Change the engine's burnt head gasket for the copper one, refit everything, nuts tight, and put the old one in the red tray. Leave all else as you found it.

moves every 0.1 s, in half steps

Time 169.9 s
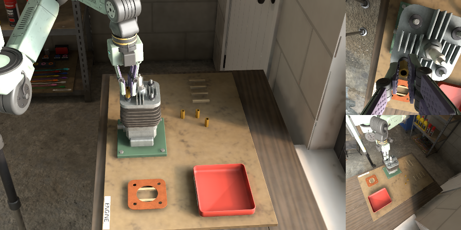C539 R472689509500600500595500532012e414645577

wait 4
R500496500
hold
hold
R500496500500504500510
R500496500500514500507
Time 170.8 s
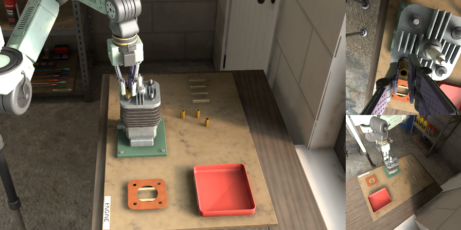C539 R472689509500600500596500529014e414645577

R500496500500552500500
R500500500500592500500e542558514
R500502500500610498500
R500502500500614498500e526536506
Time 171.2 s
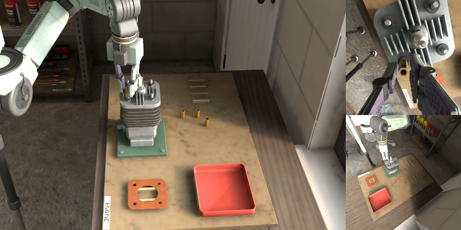C539 R472689509500600499593499462019e421656579

R500502500500616500500e506504500
R500500500500614500500e502498498
R500500500500612500500e502502500
R500500500500614498500e500500500
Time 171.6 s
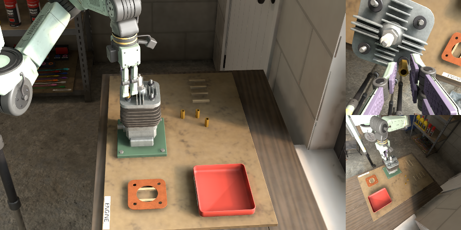C539 R472689509500600500531500405019e423657579

R500500500500616498500e498498500
R500500500500612498500e500500500
R500500500500612500500e500500500
R500500500500616500500e498498500
